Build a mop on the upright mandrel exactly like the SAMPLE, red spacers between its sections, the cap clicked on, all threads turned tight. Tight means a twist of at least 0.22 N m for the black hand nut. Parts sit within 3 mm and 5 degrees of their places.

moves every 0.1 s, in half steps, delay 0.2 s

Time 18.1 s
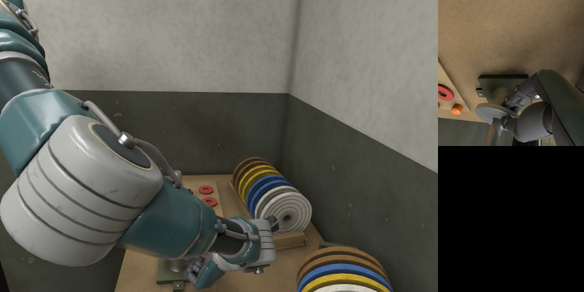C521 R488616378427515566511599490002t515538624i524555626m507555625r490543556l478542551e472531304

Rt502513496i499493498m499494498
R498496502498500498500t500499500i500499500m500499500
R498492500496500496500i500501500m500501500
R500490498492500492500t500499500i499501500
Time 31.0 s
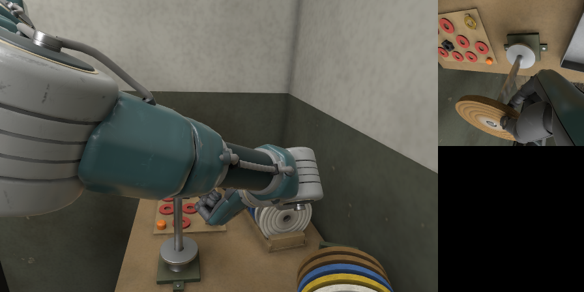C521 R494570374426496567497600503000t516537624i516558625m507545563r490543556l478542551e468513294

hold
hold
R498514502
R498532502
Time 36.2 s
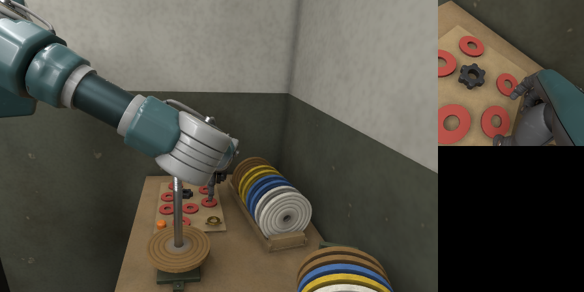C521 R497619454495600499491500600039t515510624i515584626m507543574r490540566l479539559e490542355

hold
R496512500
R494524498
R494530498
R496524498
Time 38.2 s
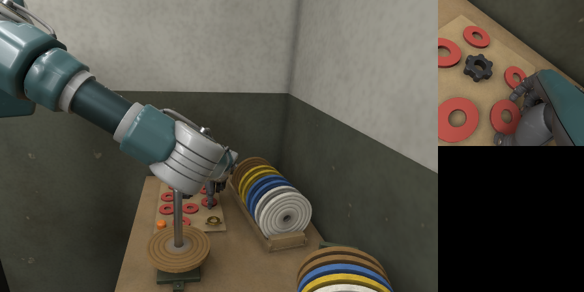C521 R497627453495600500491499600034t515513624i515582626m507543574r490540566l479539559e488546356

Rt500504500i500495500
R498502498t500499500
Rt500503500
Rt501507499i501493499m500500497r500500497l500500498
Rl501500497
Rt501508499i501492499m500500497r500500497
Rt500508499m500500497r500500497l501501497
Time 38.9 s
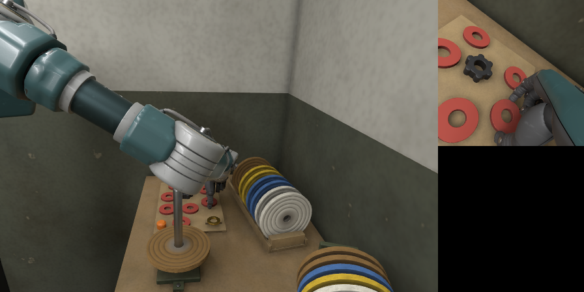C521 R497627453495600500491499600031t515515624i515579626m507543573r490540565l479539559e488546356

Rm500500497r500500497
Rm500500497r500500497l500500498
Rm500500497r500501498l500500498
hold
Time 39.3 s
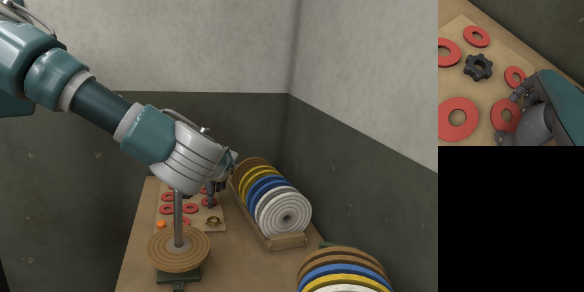C521 R497627453495600500491500600030t515516624i515579625m507544569r490540561l479540556e488546356

R498496500m500501498r499501499l500501499
R498488498
R498474500m500501499r500501499l500501499
R496462500
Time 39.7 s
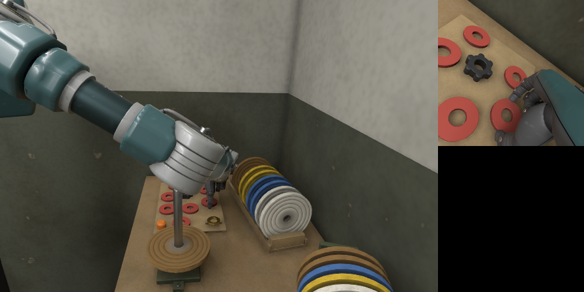C521 R497627453495600500491500600030t515516624i515579625m507544565r490541559l479540553e488546356

R494452496500498500500
R493444486500492502500
R490426463502482506500
R483410441506470508500e511458437
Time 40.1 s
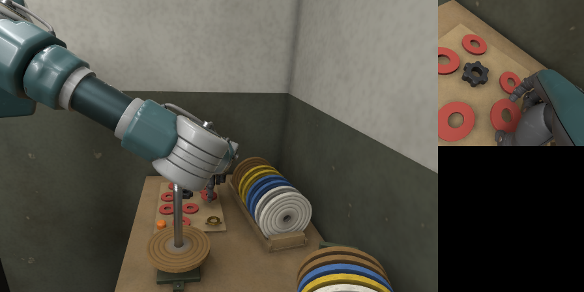C521 R497619452495600500490500600031t515516624i515579625m507545565r490542558l478541552e489543354

R478406419507460510500
R475410409507454512500
R473414404507452512500
R471412406510454509500
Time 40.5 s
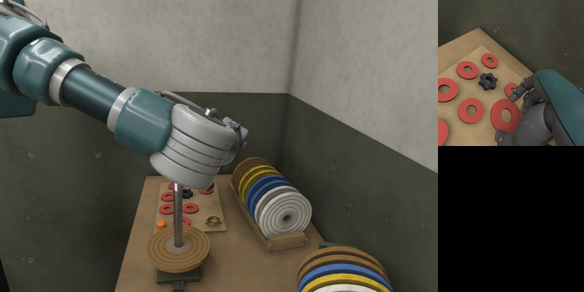C521 R494602440489599502470495595031t515516624i515579625m507545565r490542558l479541552e491535342

R471408408510458505500
R469404414506462498500
R470400418502466494500e485446439
R470398422499468490500e485442445
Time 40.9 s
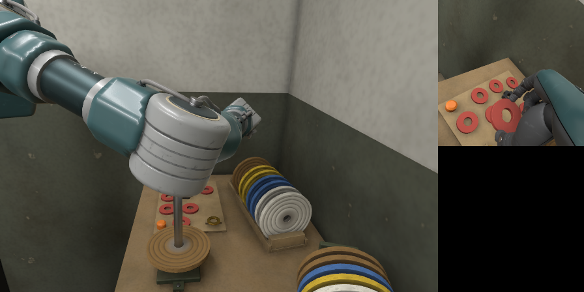C521 R489584421484599504443487581031t515516624i515579625m507545565r490542558l479541552e489529326

R470398420495470490500
R470404420493472490500
R472416422491474489500
R474432428492478492500
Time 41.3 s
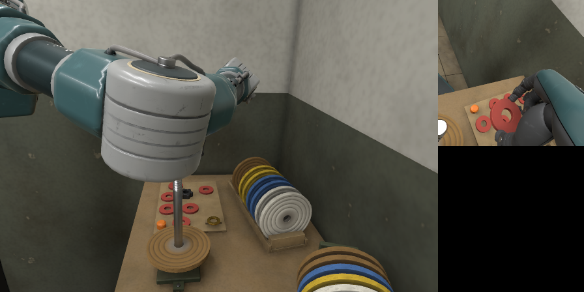C521 R483564405491600501427493567031t515516624i515579625m507545565r490542558l479541552e485518315

R479456445494486494500
R484478463496492498500
R491494481
hold
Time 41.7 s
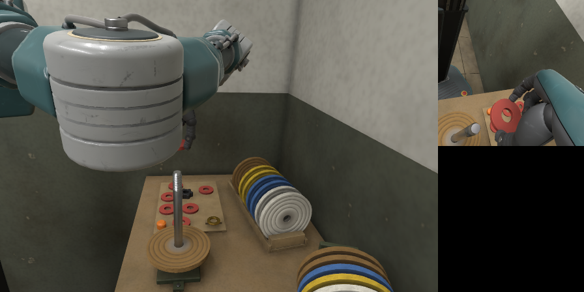C521 R479552392497600497418500558031t515516624i515579625m507545565r490542558l479541552e480511306

hold
hold
Rt501507499i500492499r499501499
R498504492
R505518474
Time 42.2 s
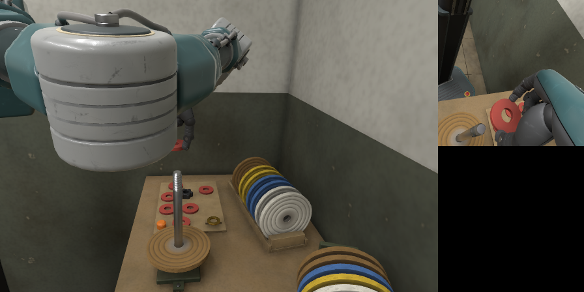C521 R479552390497600496418500557031t515516624i515579625m507545565r490542558l479541552e479510305

R508532464
R508542466
R503542480
R500534496
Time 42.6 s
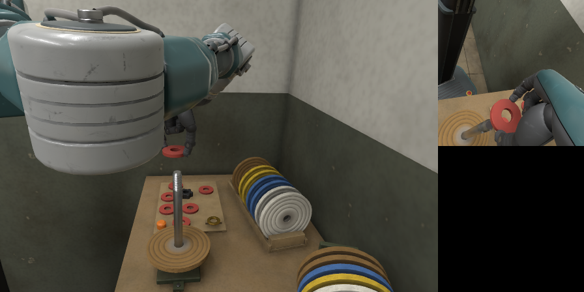C521 R480555386497600496418500557031t515516624i515579625m507545565r490543557l478541552e476510302

R496524506
R496518508
R496518504
R498520502498500500500
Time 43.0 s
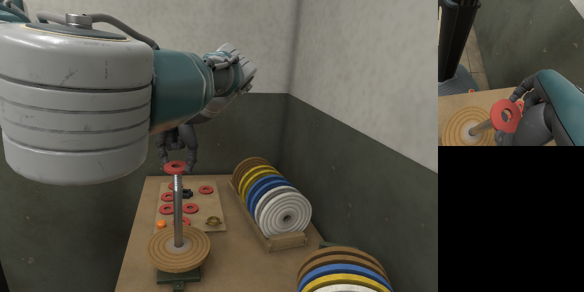C521 R481563384497600496418500557031t515516624i515579625m507545565r490543557l478541552e475511300

R500528502494500506500
R502536504483500511500
R504552508473500519500e537530550
R503572510461500526500e546540569
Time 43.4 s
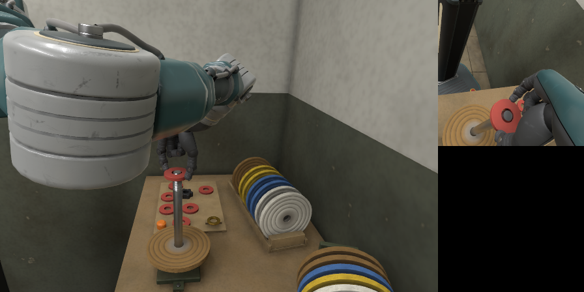C521 R481567384496600494418500557031t515516624i515579625m507545565r490543557l478541552e476513302

R503590510461500526500e542548572
R502598508469500520500e529550564
R500596504483500511500e514544543
R498588502t498508500
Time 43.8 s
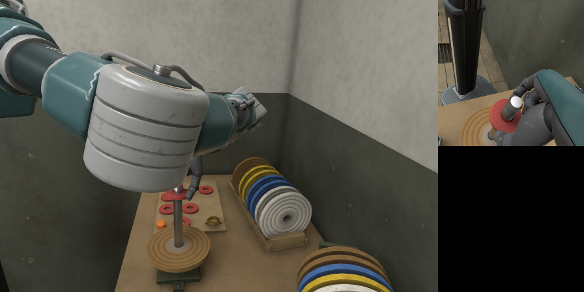C521 R481578385482595474418500557031t516516624i515579625m507545565r490543557l478541552e484521314

R498576502
R498566502500500498500
R498554502
R498544502
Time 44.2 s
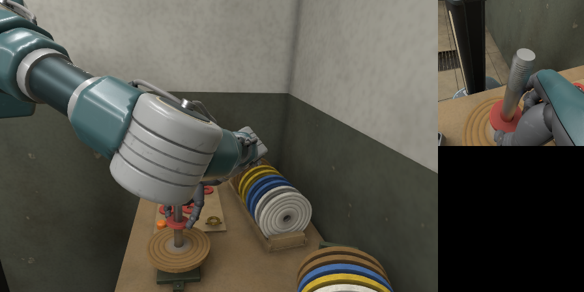C521 R481599385475590464418499557031t515516625i515579625m507545565r490543557l478541552e486529321

R498532502
R498522502
R498512502
hold
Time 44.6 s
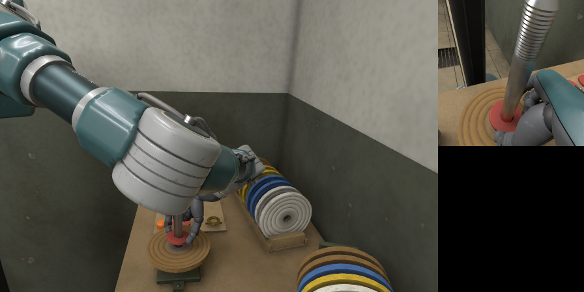C521 R481608385475590464418500557031t515516625i515578625m507545565r490543557l478541552e486533324

hold
hold
Rt499504500i500497500
R498498502t500501500i500500501
R500496502t500499500i500501500
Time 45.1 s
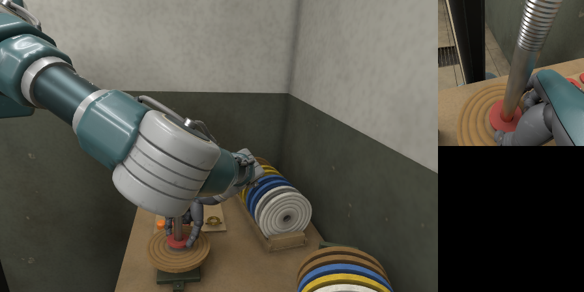C521 R481610385475590464418500557031t515516625i515578625m507545565r490543557l478541552e485534324

R500494502t500498500i500501500
R500488504t500498500i500502500
R503480510t500497500i500502500m500499504r500500502l500498502
R511468521m500499507r501497504l501498503
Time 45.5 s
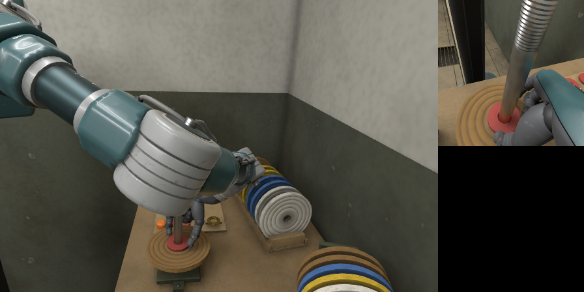C521 R482610385475590464418500557033t515514625i515580626m507545565r490543557l478541552e486534324

R518462529m500499507r501497504l501499506
R513470523m500500505r500498504
Rl500500503
Rr500500502l500500502
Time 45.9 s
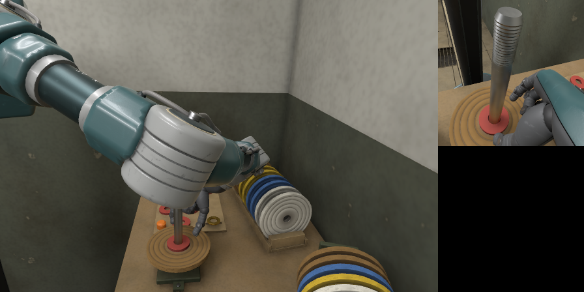C521 R485603389475590464418500557036t515512625i515581625m507543572r491540561l479539557e487532326

Rr500500502
hold
Rm500500501r500500502
R498498502t500502500i500497500r500501501
R503492510t500507500i500492500r500501501e506492506
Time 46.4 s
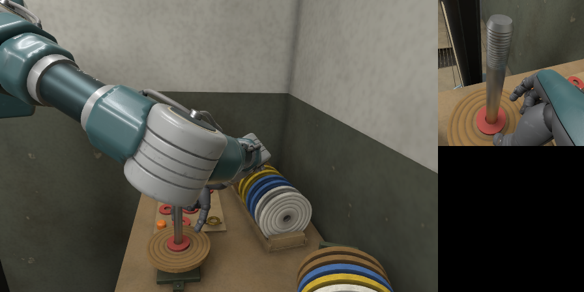C521 R485603390475590464418500557036t515512625i515582625m507544574r490539565l479539560e487532327

R511482523502502496500t500511500i500488500
R521474547507504488500t499511500i500488500
R530470572511508479500t499511500i500492500
R537476594518512467500t500504500i500494500
R542484604524514459500t500505500i500496500
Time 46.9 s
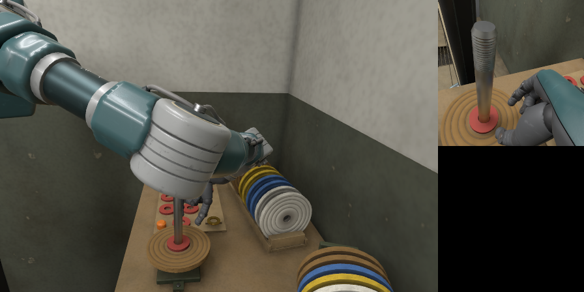C521 R487600394477591466419501558020t515521625i515570626m507544574r490540566l479539560e489531329

R544490607529518453500t501505499i501495499m500500499e509494523
R548490607531524452500t501513497i502488497m500500497r500500498l500500498e507494518
R550482605534528458500t500502500i499500500m499500500r499500500l500499500e507496518
R551476603534530466500i499504501r500500501
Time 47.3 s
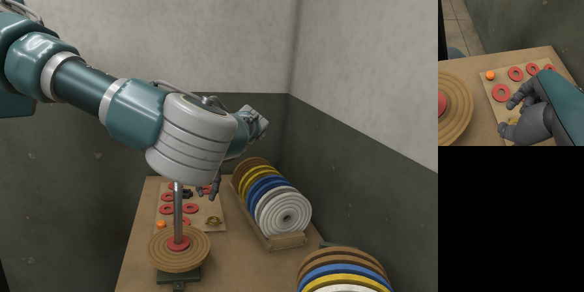C521 R497597415499598481426512567010t515529625i515563625m507544574r490540566l479539560e491530335

R551466603532532472500m500500502r500500501l500500501
R547460603529534478500t500498500
R546458605527534481500i500501500
R547462603523534483500
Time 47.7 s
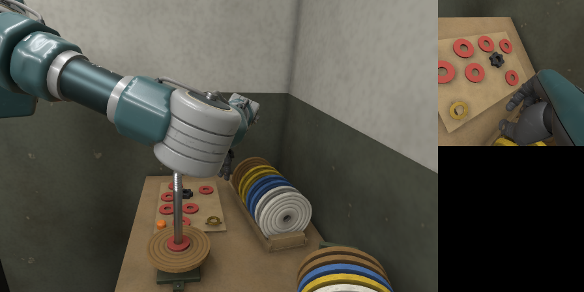C521 R509592436522598500445513583007t515531625i515562625m506544574r490540566l478539560e493530340

R543476594519530485500
R540490580517526489500
R529506554510516493500
R519516527506508496500
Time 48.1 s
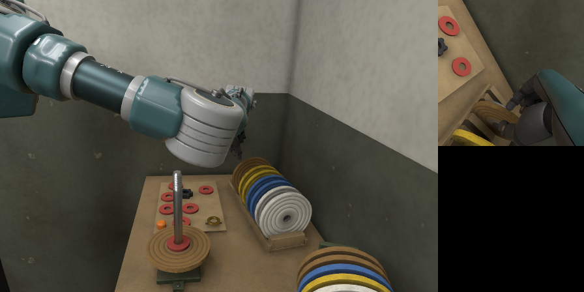C521 R519585456534594508466504594008t515531624i515563625m506544575r490540566l478539560e495531351

R508514508e499502510
R502506500502502498500
hold
hold
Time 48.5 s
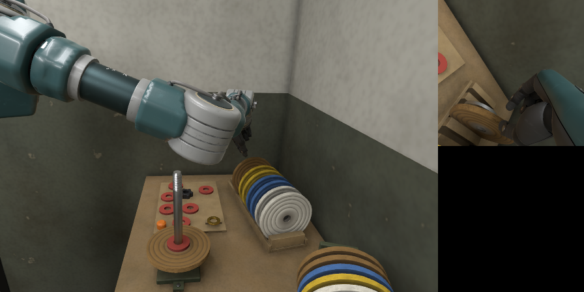C521 R524587464537592510473500596008t515531624i515563625m506544575r490540566l478539560e494533357

hold
R500508502
R504514502
R506520500
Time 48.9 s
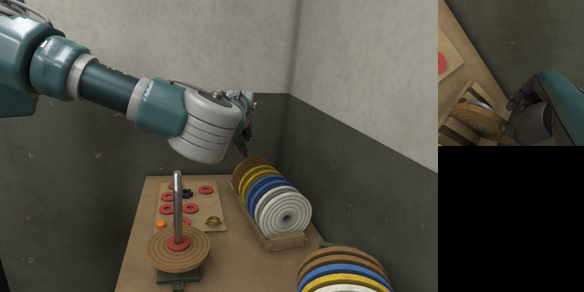C521 R524587464538592511474499596008t515531624i515563625m506544575r490540566l478539560e494532357

R506520500
R508526502
R510528507
R510528505
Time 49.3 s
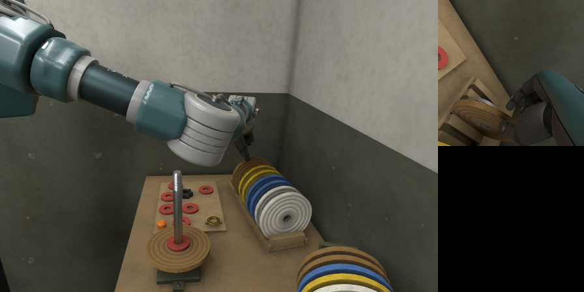C521 R526591464538592511474500596008t515531624i515563625m506544575r490540566l478539560e494534358

R506522502
R502512502
hold
hold
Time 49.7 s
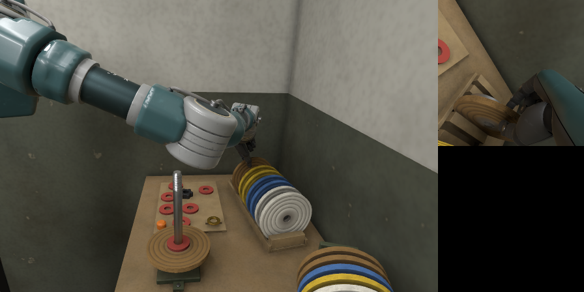C521 R528596464538592511474500596008t515531624i515563625m506544575r490540566l478539560e493536360

R496498500
hold
Rt500505500i500496500
hold
Rt500505500i500495500
Rt500505500i501495500
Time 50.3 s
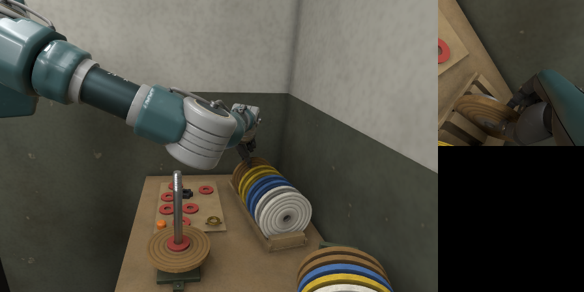C521 R528597465538592511474500596006t515532624i515562625m506544575r490540566l478539560e493537360

Rt501504499i501495499m500500499
Rt501514495i502487495m500500497r500500498l501500498
Rt503523490i504478490r500500497
Rt503525489i505477489m500500497r500500497l501500497
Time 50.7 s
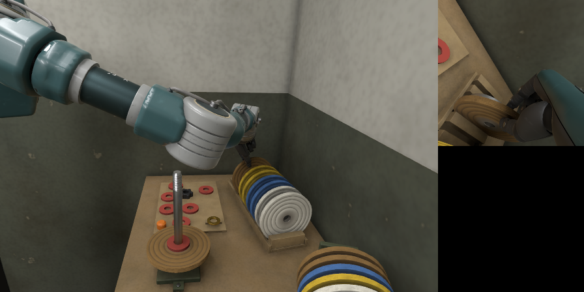C521 R528597465538592511474500596001t515535625i516559626m506544574r490540566l478539560e493537360

R496494502t503525489i505476489m500500497r500500497
R496488502m500500497r500500497l501500497
R496476500m500500497r500500497
R496466500m500500497r500500497l500500498
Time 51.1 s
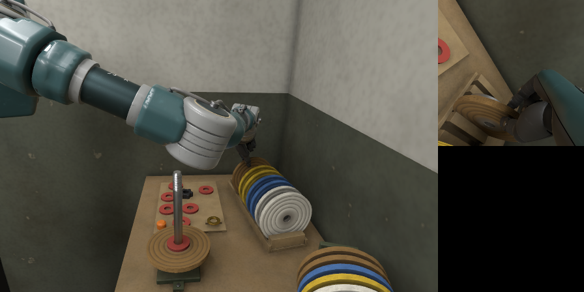C521 R528596465538592511474500596000t515537624i516557625m507544570r490540562l479539556e493537360

R496452500m500500497r500501497l500500498
R494442500
R490430499496504504500m500500497r500501498l500501498
R480420499491512514500
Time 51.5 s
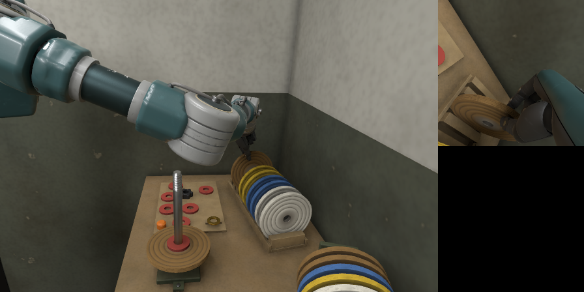C521 R528589465538592511474500596000t515537624i516557625m507544566r490540559l479539553e494534359

R462412498486526531500e515450515
R438412491479546549500m500501498r499501499l500501499e515446519
R425422478475562559500e513450517
R422438462473572561500
